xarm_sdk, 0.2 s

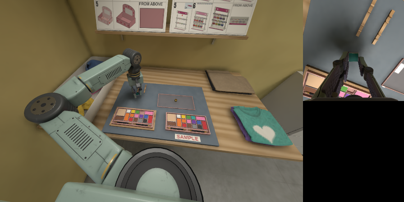R 692 164 865, 1 0 -100, 44 -90 0, 23. Base. Camera 233 10 1344, 64 8 -76, 13 -99 0
arm.set_servo_cartesian([692.4, 163.7, 864.9, 180.0, -0.3, 26.2])
arm.set_gripper_position(165)
base.move(0.0, 0.0, 0.0)

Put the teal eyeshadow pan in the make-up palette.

arm.set_servo_cartesian([645.2, 144.8, 869.8, 180.1, 0.2, 17.0])
arm.set_gripper_position(4)
base.move(-0.2, 0.2, 0.0)
